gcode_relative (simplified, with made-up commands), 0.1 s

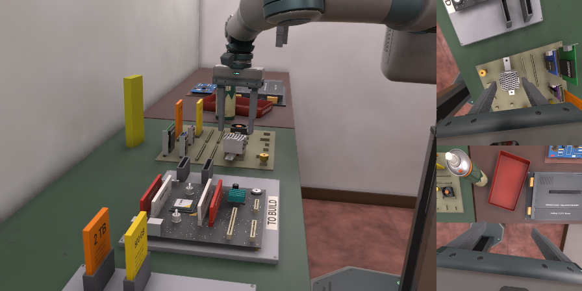R 474 -297 270, 0 0 -100, 0 -100 0, 128. L 507 275 86, 0 0 -100, 100 0 0, 71. Base. Camera 265 1342 411, 25 -91 -33, -96 -27 3

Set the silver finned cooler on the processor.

T2 G91 G1 X0.4 Y0.6 Z-6.5
